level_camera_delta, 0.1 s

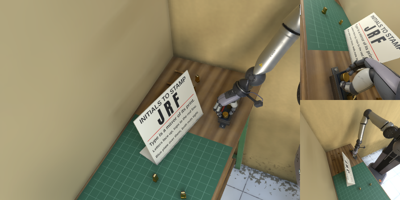R 169 973 768, 0 100 0, -100 0 -2, 28, tips 12 19 104, 18 61 105, 5 58 104, -9 35 50. Base. Camera 1023, -10 74 66, 99 13 0

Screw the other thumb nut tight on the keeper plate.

R501501500500499500503t501500501i501500500m501505501r500499505 B500500500
